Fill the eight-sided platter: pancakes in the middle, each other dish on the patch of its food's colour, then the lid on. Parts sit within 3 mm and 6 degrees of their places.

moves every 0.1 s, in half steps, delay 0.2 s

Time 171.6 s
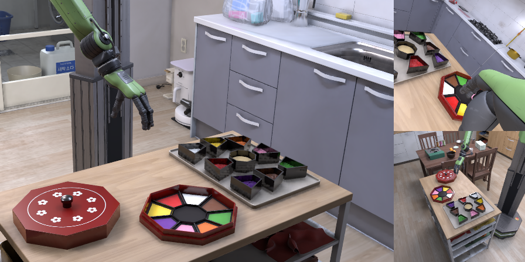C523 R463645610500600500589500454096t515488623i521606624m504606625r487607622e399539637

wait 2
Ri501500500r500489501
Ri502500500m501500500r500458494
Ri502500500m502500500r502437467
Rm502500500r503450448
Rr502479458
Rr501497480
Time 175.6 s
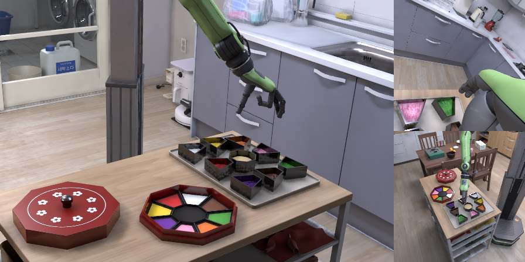C523 R548645633500600500600500494096t515488623i523606624m506606625r490540566e476539632

B500500429
B500500436
B500500447
B500500461
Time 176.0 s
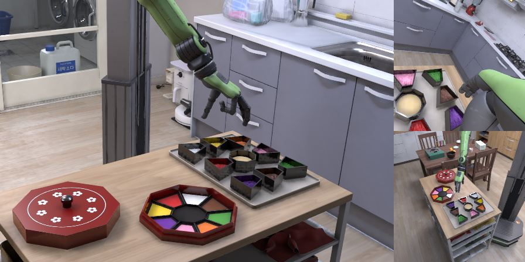C523 R520645619500600500597500474096t515488623i523606624m506606625r490540566e450539633

B500500477
R504498501
hold
hold
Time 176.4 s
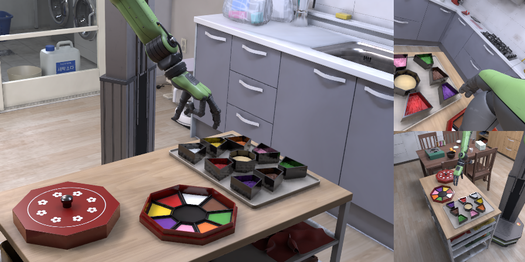C523 R506645615500600500593500464096t515488623i523606624m506606625r490540566e440539635

hold
hold
hold
R500500500501504498500t500503501i500494501m500497500
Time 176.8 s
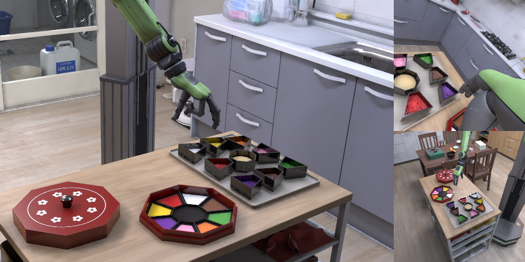C523 R507645615500600500593500464096t515488623i523606624m506606625r490540566e441539635

R502502501500508496500t500511501i500485501m500488500
R504504501501512492500t500512501i501486501m500488500
R506504502501518487500t500513500i501489500m500488500
R506508500501526486500t500511500i500489500m500488500
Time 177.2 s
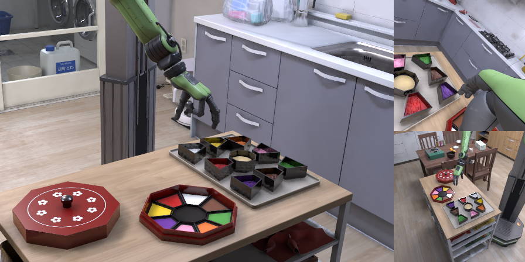C523 R507645615502600500592498461086t515495625i523594626m506599625r490540566e438542636

R510510502500532483500t500513500i500489500m500488500
R514514503503534482500t500514500i500489500m500488500
R519518505504536480500t500511500i500488500m500488500
R521522506505536483500t500510500i500487500m500488500
